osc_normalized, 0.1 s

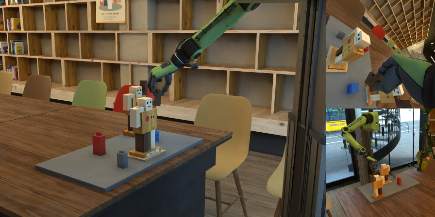R 354 -520 232, 20 -32 -92, 94 33 9, 15, tips 15 29 124, 24 59 125, 6 60 125, -10 43 56. Base. Camera 250 897 470, 6 -98 -21, -100 -6 0

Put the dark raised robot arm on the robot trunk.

[0.007, 0.039, 0.032, -0.005, 0.015, 0.113, 0.99, 0.000, 0.000, 0.000, 0.000, 0.000, 0.000, 0.000, 0.000, 0.000, 0.000, 0.000, 0.000, 0.000, 0.000, 0.000]
